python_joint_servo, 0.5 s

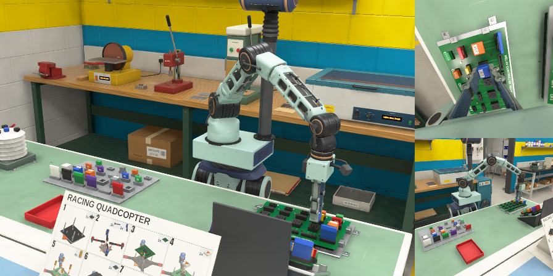R joints -47 45 16 77 -13 60 -26, 356 496 82, -1 0 -100, 100 2 -1, 27. Torso joints 371. Base. Camera 1628 828 744, -83 -47 -32, -50 87 2
arm.servo_j([-0.815, 0.793, 0.282, 1.337, -0.225, 1.044, -0.459])
arm.gripper.move(0.027)
torso.move(0.371)
base.move(0.000, 0.000, 0.000)

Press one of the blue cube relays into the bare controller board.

arm.servo_j([-0.815, 0.813, 0.278, 1.345, -0.229, 1.018, -0.458])
arm.gripper.move(0.000)
